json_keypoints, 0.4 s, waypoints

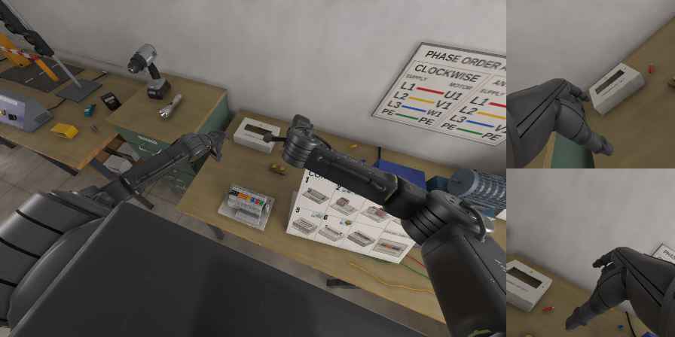R 553 72 1104, 39 22 -89, 92 -6 39, 61, tips 13 -11 103, 13 89 104, 5 37 63, -9 34 56, -18 33 50. L 512 314 959, 24 -5 -97, -97 1 -24, 51, tips 13 4 105, 13 -83 106, 5 -37 62, -8 -34 56, -18 -33 50. Base. Head 22 58. Camera 113 27 1554, 49 20 -85, 38 -93 0
{"right": {"points": [506.1, 44.8, 1210.9, 515.3, 74.0, 1088.0, 589.8, 69.5, 1119.2], "thumb": [12.7, -10.6, 103.2], "index": [12.9, 88.9, 103.9], "middle": [5.4, 36.9, 62.7], "ring": [-8.6, 34.0, 55.5], "little": [-18.3, 32.6, 50.5]}, "left": {"points": [482.4, 319.3, 1075.3, 477.0, 313.8, 950.4, 546.2, 313.4, 967.8], "thumb": [12.6, 4.1, 104.9], "index": [12.7, -83.0, 105.6], "middle": [5.4, -36.7, 62.4], "ring": [-8.3, -33.7, 55.5], "little": [-18.0, -32.8, 50.0]}, "base": [0.0, 0.0, 0.000], "head": [0.386, 1.011]}

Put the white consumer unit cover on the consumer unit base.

{"right": {"points": [509.0, 45.0, 1209.6, 517.8, 74.3, 1086.6, 592.6, 69.7, 1117.6], "thumb": [12.5, -10.3, 103.3], "index": [13.1, 89.0, 104.1], "middle": [5.2, 37.2, 63.4], "ring": [-8.7, 33.1, 55.9], "little": [-18.1, 32.6, 50.4]}, "left": {"points": [484.6, 319.8, 1074.6, 478.8, 314.0, 949.7, 547.5, 313.7, 966.6], "thumb": [12.7, 4.1, 104.9], "index": [12.7, -82.9, 105.7], "middle": [5.1, -36.7, 62.9], "ring": [-8.6, -33.7, 56.2], "little": [-17.8, -33.0, 50.7]}, "base": [57.7, 15.7, 0.000], "head": [0.383, 1.011]}
